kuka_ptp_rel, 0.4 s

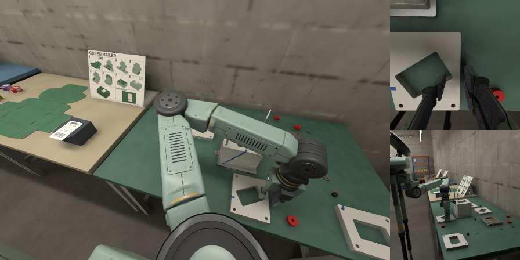R joints -36 98 86 140 82 86 -105, 483 -177 46, 0 0 -100, 1 -100 0, 31. Torso joints 598. Base. Camera 234 23 569, 67 20 -71, 28 -96 0

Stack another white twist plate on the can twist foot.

PTP_REL {A1 -0.15, A2 -0.03, A3 0.06, A4 -0.21, A5 0.05, A6 0.01, A7 0.37}
